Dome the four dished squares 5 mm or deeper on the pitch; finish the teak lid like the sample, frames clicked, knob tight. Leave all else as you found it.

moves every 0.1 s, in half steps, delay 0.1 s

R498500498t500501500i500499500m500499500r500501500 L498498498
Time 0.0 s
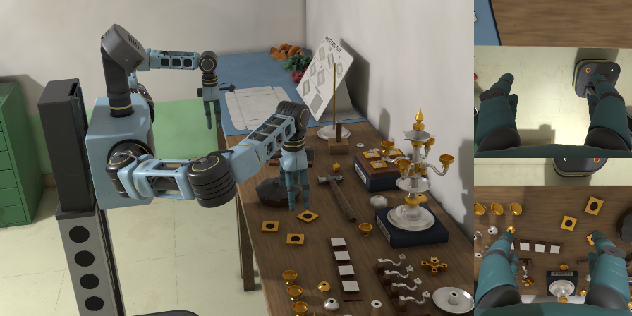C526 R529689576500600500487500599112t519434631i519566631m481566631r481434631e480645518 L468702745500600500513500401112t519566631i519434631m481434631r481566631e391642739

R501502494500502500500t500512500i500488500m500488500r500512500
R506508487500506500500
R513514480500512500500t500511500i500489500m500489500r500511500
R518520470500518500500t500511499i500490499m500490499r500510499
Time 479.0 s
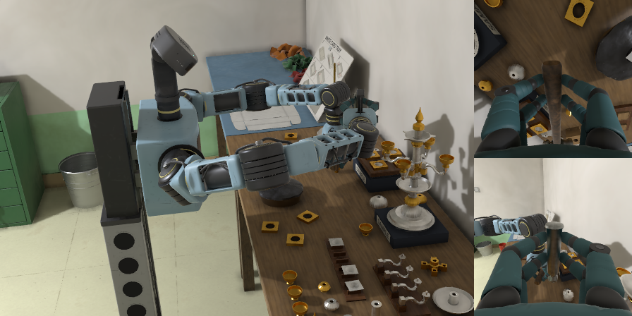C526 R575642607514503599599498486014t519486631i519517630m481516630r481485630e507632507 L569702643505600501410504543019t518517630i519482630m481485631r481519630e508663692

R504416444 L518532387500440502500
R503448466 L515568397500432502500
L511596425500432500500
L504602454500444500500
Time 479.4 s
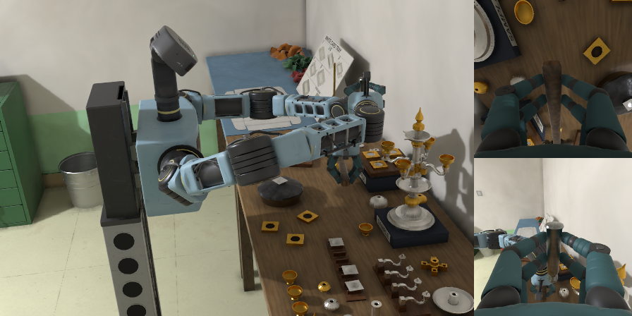C526 R577630598514503599599498486014t519486631i519517630m481516630r481485630e502627505 L572709625501600500401501510019t518517630i519482630m481484631r481519630e512664676

L501584476500458500500
L498552488
hold
hold
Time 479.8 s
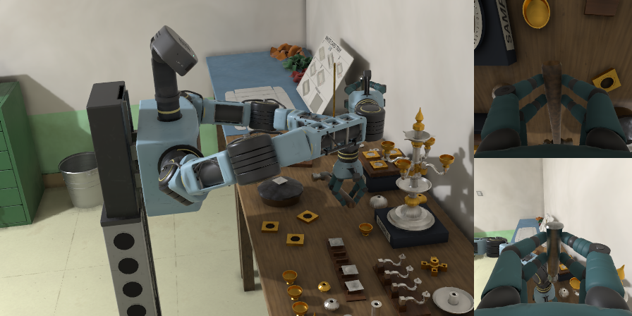C526 R577629598514503599599498486014t519486631i519517630m481516630r481485630e502627505 L573723621501600499401501487019t518517630i519482630m481485631r481519630e512672670

hold
L495498503504500501500
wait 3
R493496503 L495496503
hold
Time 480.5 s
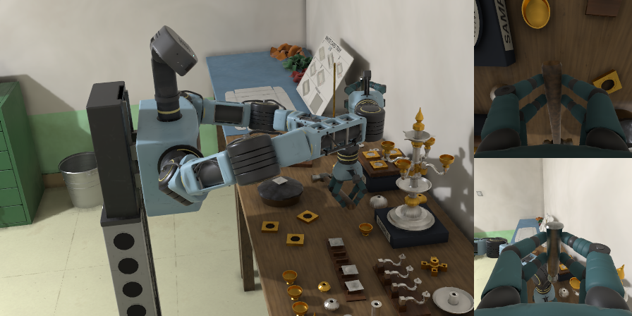C526 R577629598514503599599498486014t519486631i519517630m481516630r481485630e502627505 L572724621501600499401501487019t518517630i519482630m481484631r481519630e512672670

hold
R495498503
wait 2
L495514503506498501500e504496484
L495532505508498503500
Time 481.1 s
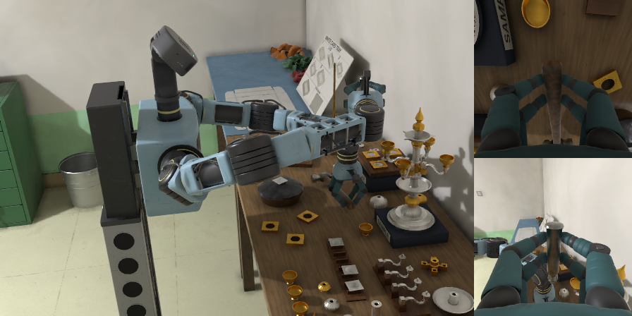C526 R576629598514503599599498486014t519486631i519517630m481516630r481485630e502627505 L572724621501600499401501487019t518517630i519482630m481484631r481519630e512672670

L495542505
L495540505506500503500
L495526503506500503500
L496518501502500502500t500476485i500529477m500534471r500466473
